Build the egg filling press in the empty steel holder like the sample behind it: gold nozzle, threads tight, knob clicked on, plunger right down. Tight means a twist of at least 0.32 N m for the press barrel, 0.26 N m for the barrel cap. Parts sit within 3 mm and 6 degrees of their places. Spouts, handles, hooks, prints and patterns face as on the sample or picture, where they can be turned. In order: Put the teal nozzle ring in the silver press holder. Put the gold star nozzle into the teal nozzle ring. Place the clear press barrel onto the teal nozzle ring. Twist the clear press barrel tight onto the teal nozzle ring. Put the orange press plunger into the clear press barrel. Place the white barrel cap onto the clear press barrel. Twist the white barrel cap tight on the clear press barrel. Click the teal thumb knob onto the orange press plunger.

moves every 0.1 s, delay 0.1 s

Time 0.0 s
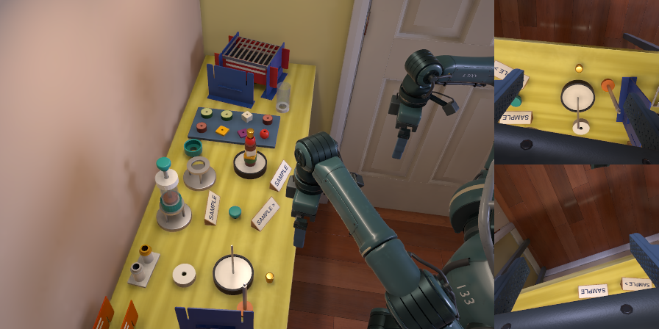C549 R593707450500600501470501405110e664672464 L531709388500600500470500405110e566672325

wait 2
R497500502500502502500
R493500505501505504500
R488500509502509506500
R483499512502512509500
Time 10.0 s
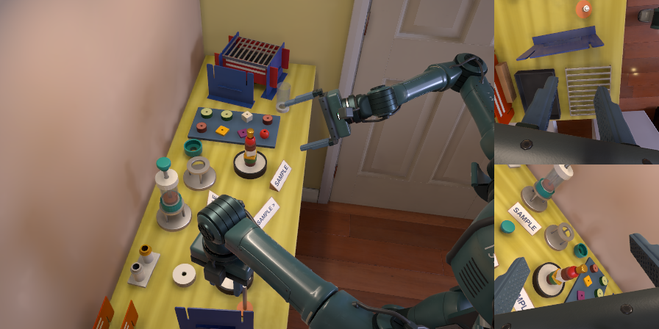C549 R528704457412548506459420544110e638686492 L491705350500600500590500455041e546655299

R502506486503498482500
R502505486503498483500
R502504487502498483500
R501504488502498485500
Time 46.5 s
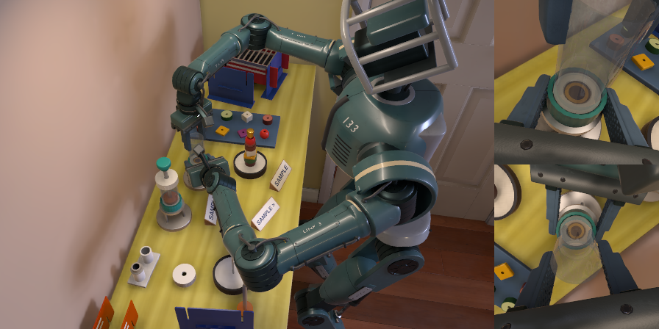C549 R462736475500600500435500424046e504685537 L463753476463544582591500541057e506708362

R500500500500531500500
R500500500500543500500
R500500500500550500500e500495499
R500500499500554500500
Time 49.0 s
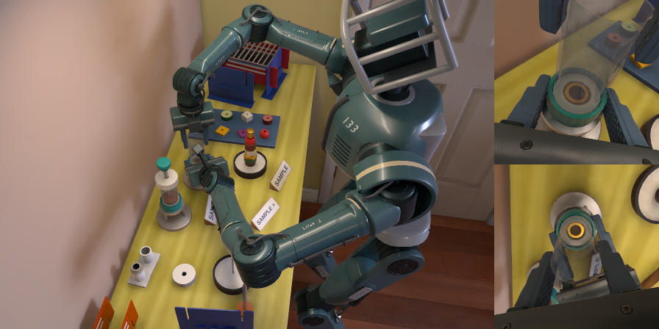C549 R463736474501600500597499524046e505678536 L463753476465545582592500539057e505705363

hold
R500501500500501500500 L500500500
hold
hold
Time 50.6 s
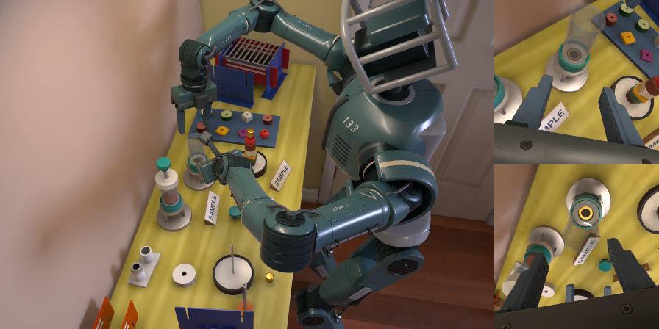C549 R463721475491598481578518560074e511676548 L479731448470569565587493548043e522664345

R505500510495483508500 L532497453488497491500
R505501510495484508500 L530497452488497491500e534508468
R505501510495484508500 L526497450488496491500e534513470
R505501509496484508500 L520497448487496491500
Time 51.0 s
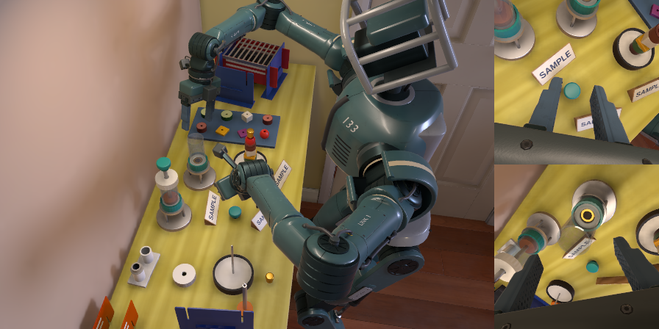C549 R465721479485595471558532575078e517681557 L493729428477583551584490554032e537666332

R505500510496484509500 L513496446487496491500
R505500510496484510500 L507496444487496492500e526519481
R504502509496484510500 L502496442487496492500
R503503507496485510500 L501497441487496492500
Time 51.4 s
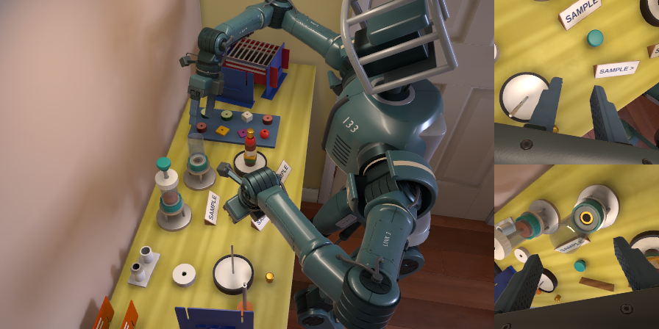C549 R467721484481590461533543584078e524685565 L498727404484593533579491561032e549674323

R502506505497485511500 L500497442487496492500
R501508502497485512500 L500497443486495493500
R500510500497486512500 L500501449486495494500
R499511499497486511500 L500508457487496494500
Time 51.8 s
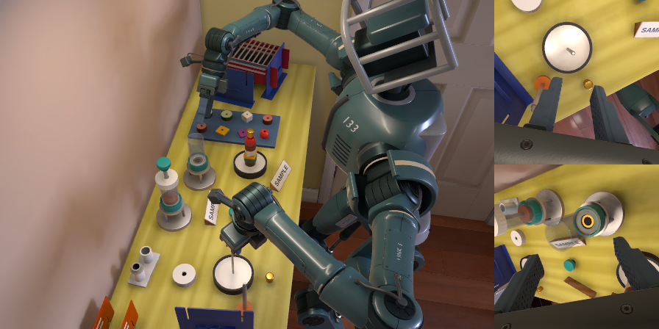C549 R468724485476584452505551586078e529690570 L498726380493599515574495567032e556679320

R499512498497486512500 L500513469489496494500
R499512498497487513500 L500515482492497496500
R499512499498487513500 L500512491494498498500
R499511499498487514500
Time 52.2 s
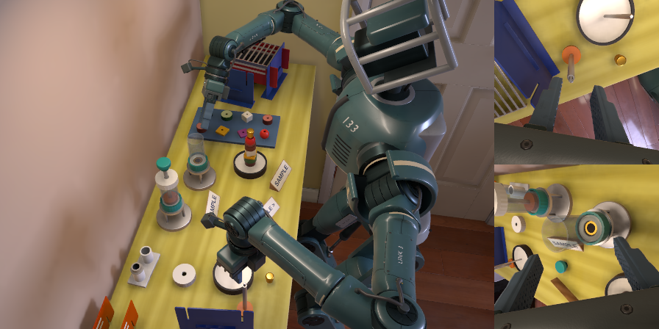C549 R467730485472577443478553582078e533695572 L499731369500600502570499571032e555680320

R499511499498488514500 L499502499
R500511499498488514500e509506505
R499511499498488515500 L500500500
R499512499499488515500
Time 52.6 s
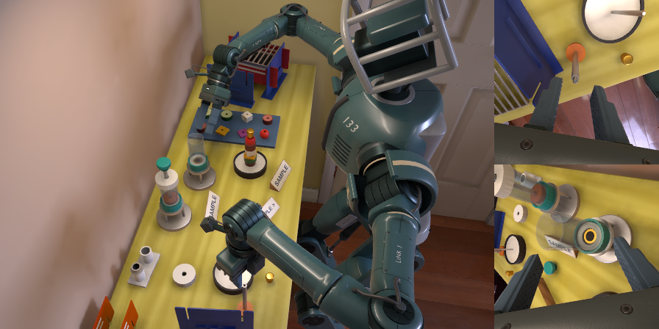C549 R467734484468569435452547574078e537698575 L498732369500600500570500571032e555680320

R499512499499489515500
R499511498499489516500
R500510499499490516500
R499511499499490516500
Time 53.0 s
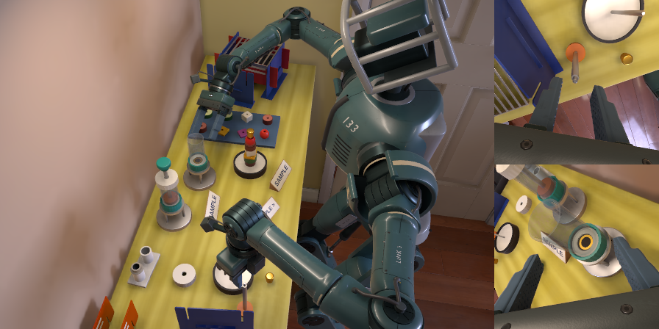C549 R467740484464560428431535563078e540703576 L499732369500600500570500571032e555680320

R499511499499491516500
R499511499500491517500
R499511500500492517500
R499511500500493516500
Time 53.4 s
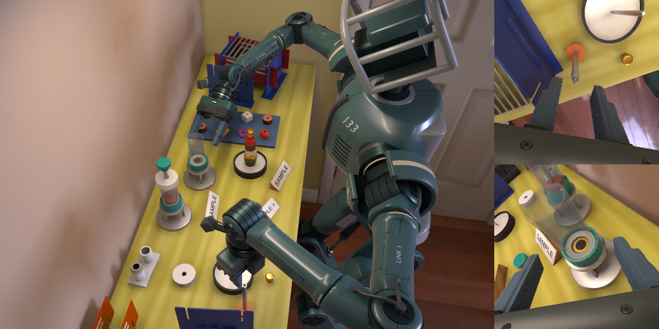C549 R467744483462550423416516552078e543708576 L499732369500600500570500571032e555680320

R499509500500494513500
R500506499500495510500
R500503499500497507500
hold
